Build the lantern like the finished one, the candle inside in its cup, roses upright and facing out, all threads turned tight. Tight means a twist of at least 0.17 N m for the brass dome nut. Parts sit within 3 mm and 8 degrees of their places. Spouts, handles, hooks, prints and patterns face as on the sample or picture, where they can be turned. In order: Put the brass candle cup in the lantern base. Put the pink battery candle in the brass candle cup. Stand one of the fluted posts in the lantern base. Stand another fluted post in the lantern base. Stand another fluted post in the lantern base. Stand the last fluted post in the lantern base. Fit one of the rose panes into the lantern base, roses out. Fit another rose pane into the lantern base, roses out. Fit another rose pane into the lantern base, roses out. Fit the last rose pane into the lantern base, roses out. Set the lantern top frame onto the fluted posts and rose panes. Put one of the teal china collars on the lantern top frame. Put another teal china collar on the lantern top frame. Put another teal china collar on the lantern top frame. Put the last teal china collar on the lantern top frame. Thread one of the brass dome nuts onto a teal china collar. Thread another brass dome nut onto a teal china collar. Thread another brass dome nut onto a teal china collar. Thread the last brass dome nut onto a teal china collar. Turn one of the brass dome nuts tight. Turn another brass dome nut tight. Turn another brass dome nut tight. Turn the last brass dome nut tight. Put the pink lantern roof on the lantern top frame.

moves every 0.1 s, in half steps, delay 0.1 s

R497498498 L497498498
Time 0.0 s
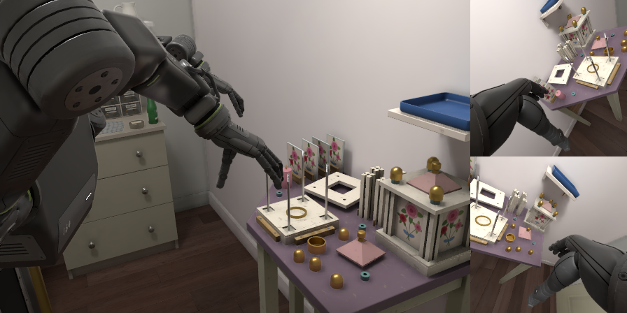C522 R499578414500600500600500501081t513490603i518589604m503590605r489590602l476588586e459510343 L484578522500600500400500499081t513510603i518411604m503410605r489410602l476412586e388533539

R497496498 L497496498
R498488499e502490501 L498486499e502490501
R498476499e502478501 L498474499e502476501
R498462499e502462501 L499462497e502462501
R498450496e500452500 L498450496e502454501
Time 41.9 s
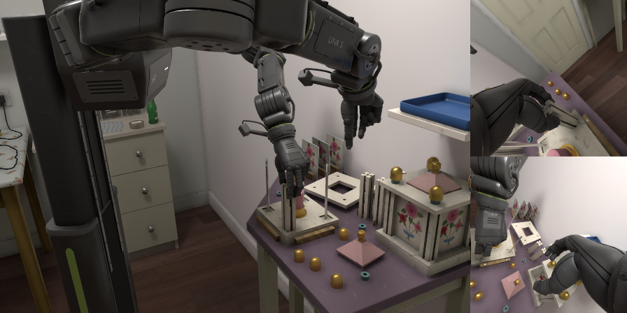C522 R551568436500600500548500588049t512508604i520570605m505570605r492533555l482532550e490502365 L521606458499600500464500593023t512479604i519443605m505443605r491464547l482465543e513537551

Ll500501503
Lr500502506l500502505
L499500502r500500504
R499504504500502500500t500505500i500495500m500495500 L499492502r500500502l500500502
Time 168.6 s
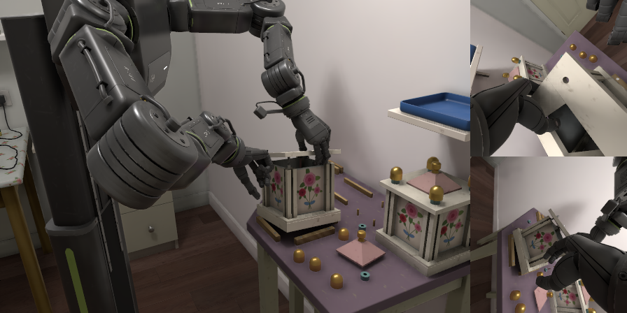C522 R505598448539592495541488590033t512517605i520562605m505562605r492534556l483533550e469540357 L538594475511594533439480577025t512481604i519445603m506441606r492467556l482467550e518518549

R504502498502502504500
R511504495503506509500 Lr499498501
R518506488505512518500
R525508483508518524500
R531510478512522529500 Lm500492501
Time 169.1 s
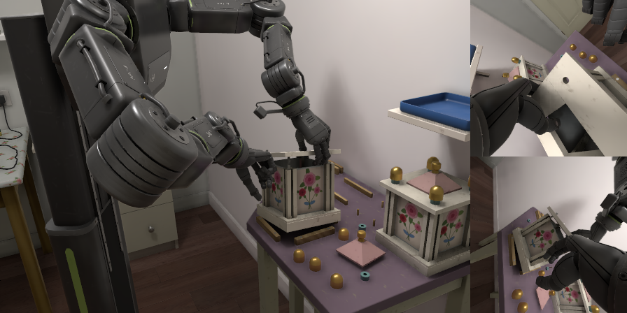C522 R506599447534594495544488589033t512517605i520562605m505562605r492534556l483533550e470539357 L538594475510594533439480577025t512481604i519445603m506441606r492466555l482467550e518518549

R535512473514524533500
R536510471516526534500
R536510471516526534500 Li501466501m500493502r499499502
R536512471517526535500
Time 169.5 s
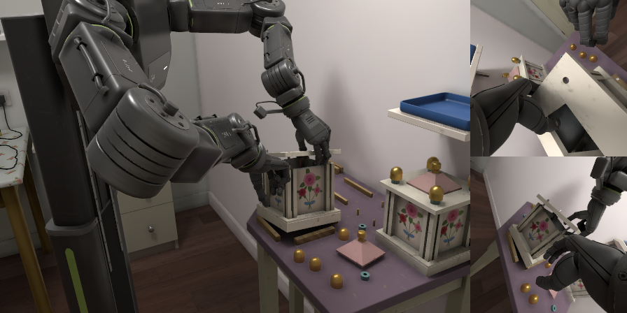C522 R511601442516599499557491582033t512517605i520562605m505562605r492534556l483533550e470536356 L538594475510594533439480577026t512481604i519445603m505440605r492466555l482467550e518518549

R536512471519526534500 Lm500494502
R536514471521526533500
R538514472522524531500
R536520478524524533500
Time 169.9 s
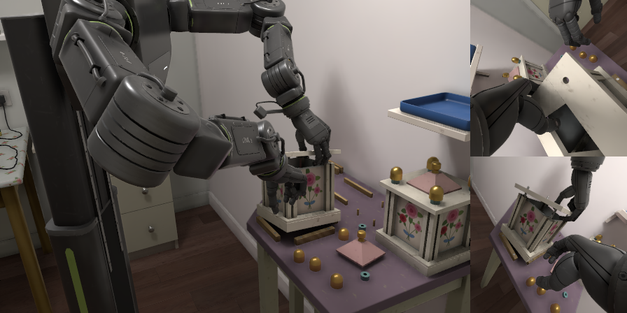C522 R517604437497600509570496571033t512517605i520562605m505562605r492534556l483533550e471532355 L538594475511594533439480577026t512481604i519445603m505440605r492466555l482467550e518518549

R535524487525524531500
R534530499526524529500e533500519 Lm500495502r498499502
R532536509527524528500e538506525
R529544521527524528500 Li501466501
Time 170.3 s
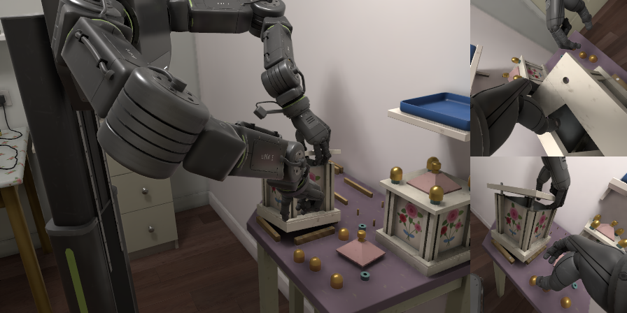C522 R522608435481595525579500561033t512517605i520562605m505562605r492534556l483533550e474531356 L538594475511594533439480577026t512481604i519445603m505440605r492466555l482467550e518518549

R528552530530524527500
R528558538531524525500 Lr499499502
R525560543532524524500
R524560544532522521500 Lm500496502
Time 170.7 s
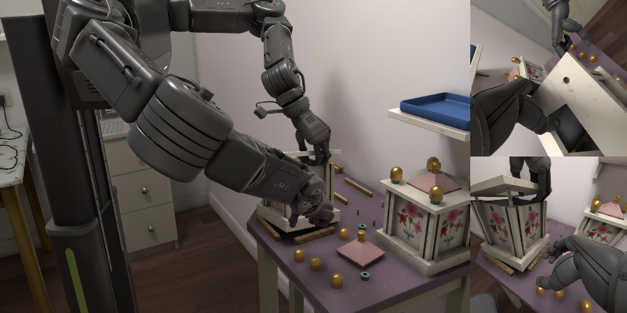C522 R527616440471585543586504550033t512517605i520562605m505562605r492534556l483533550e480536362 L538594475511594533439480577026t512481604i520445603m505440605r491466555l482467550e518518549

R519556541530520520500
R514544533525516514500
R508530524518512509500
R503516514 Lm501496501
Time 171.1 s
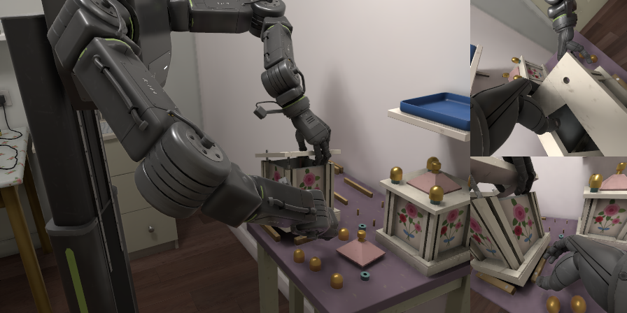C522 R531624447467573560591507541033t512517605i520562605m505562605r492534556l482533550e477552369 L538594475511594533439480577026t512481604i520445603m505440606r491467555l482467550e518518549

Lr500498502
Li500466500
hold
Lm501497501
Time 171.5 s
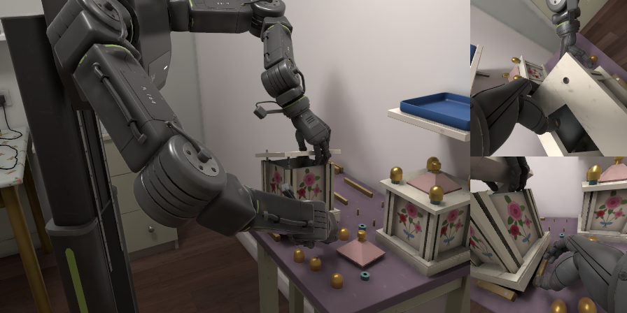C522 R531626449468569564592507539033t512517605i520562605m505562605r492534556l483533550e476556371 L538594475511594532439480577026t512481604i519445603m505440605r492466555l482467550e518518549

Li500467501
R498500503
R497500508
R495502511
R495500511 Lm501498501r499499502
R495500511
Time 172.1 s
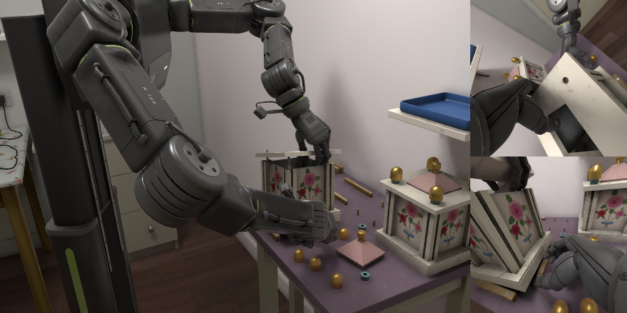C522 R531627449468569564592507539033t512517605i520562605m505562605r492534556l483533550e476556371 L538594475511594532439480577026t512481604i519445603m505439605r492466556l482467550e518518549

R498500511 Li500468501
R498500511
R498500511 L501502503
R498500511 L501500506m502499501
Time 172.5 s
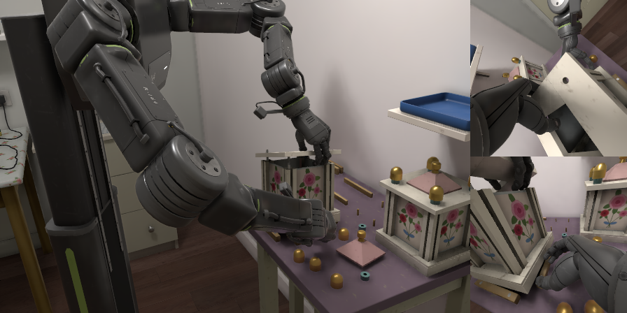C522 R531627451468569564592507539032t512517605i520561605m505562605r492534556l483533550e477556372 L538594475511594532439480577026t512481604i519445603m505440605r492466556l482467550e518518549

R498500511i500503500
R498500511 L500500507
R498500511i501505501 L502500508
R497500512 L502500508491502499500
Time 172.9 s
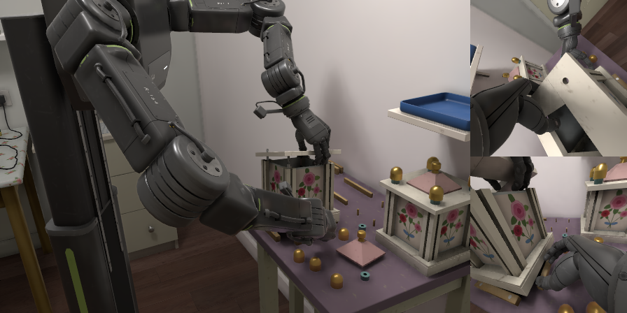C522 R531627452468569565592506539031t512517605i519559604m505562605r492534556l483533550e477556372 L538594476511594532439480577026t512481604i519445603m506440605r492466556l482467550e518518549

Ri502506501 L502500508i500469502m500498501
R497502512i502507501 L502502508r499499501
R497500512i502508501 L502502508
R498500511
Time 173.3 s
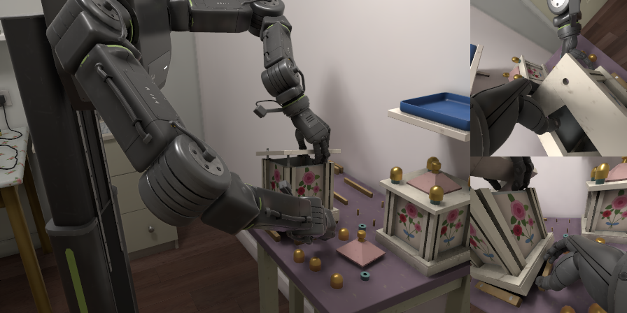C522 R531627452468569565592506539031t512516605i520559604m505562605r492534556l483533550e478556372 L538594477511594532440480577026t512481604i519445603m506440606r492466556l482467550e517517550

Ri502508502 Li500468501
hold
Ri502508502 L501502503m499498500
Ri502509501
hold
Lr499499501
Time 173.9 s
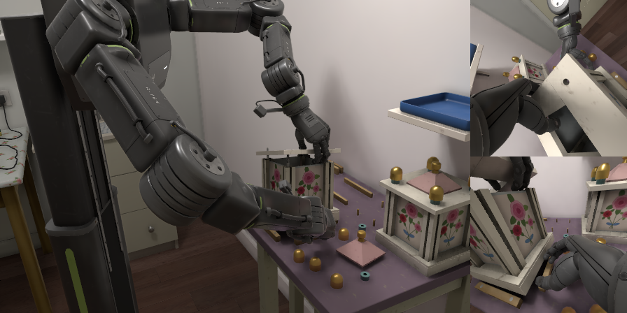C522 R531627453468569565592506539032t512516605i520561606m505562605r492534556l483533550e478556373 L538594477511594532440480577026t512481604i519445603m505439605r492466556l482467550e517517551

R504498505
R511496502i502509500 Li500467501
R523496508
R536496514 L501502503m501500500
R545496520i500501500
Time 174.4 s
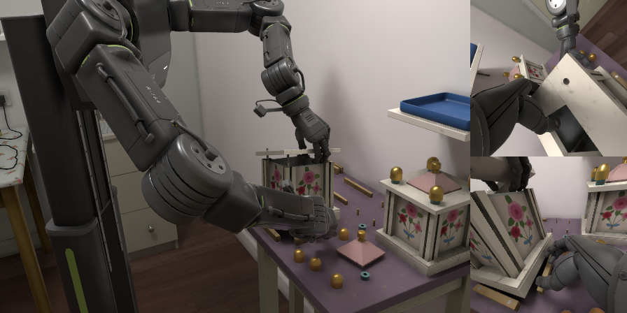C522 R532626453468569565592507539035t512516605i521567606m505562605r492534556l482533550e479556373 L538594477511594532440480577026t512481604i519445603m505439605r492466555l482467550e517517551

R546496521i500498500
R540496519i499494500
R531496515i499494500e524500525
R518498509i499495500e516498515 Lm500501500
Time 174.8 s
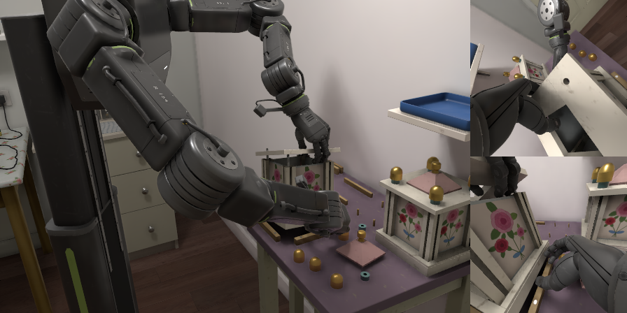C522 R540626456467569564592507539035t512516605i521567606m505562605r492534556l483533550e483557379 L538594477511594532440481577026t512481604i519445603m506440605r492466555l482467550e517517551

Re509498508
hold
hold
Li500467500
Li500466500
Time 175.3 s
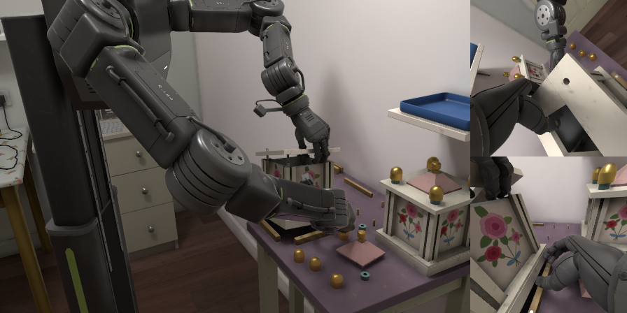C522 R542626457468569564592507539033t512516605i520562606m505562605r492534556l483533550e485557380 L538594477511594532440481577025t512481604i519445603m506441605r492466555l482467550e517517551

hold
R501500503
R501500506
R503500507 Li500467501
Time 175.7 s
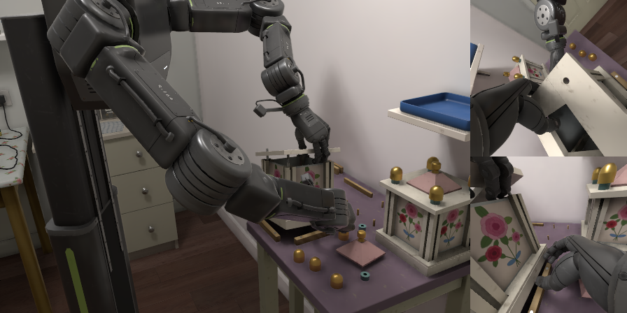C522 R542626457468569564592507539033t512516605i520562606m505562605r492534556l483533550e485557380 L538594477511594532440480577026t512481604i519445603m506441605r492466556l482467550e517517551

hold
R501500506
R499500504500502500500
hold
